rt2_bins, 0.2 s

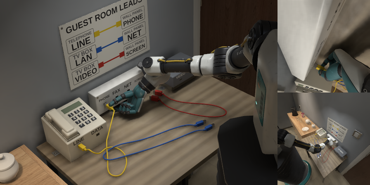R 497 -528 51, 88 47 1, 5 -6 -100, 2, tips 17 35 125, 16 58 125, 7 45 63, -11 43 56, -22 42 51. Base. Camera 289 830 1070, 6 -82 -57, -100 -3 -7

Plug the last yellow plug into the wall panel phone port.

0 130 126 128 128 128 128 255 128 128 128 128 128 128 128 128 128 128 128 128 128 128 128 128 128 128
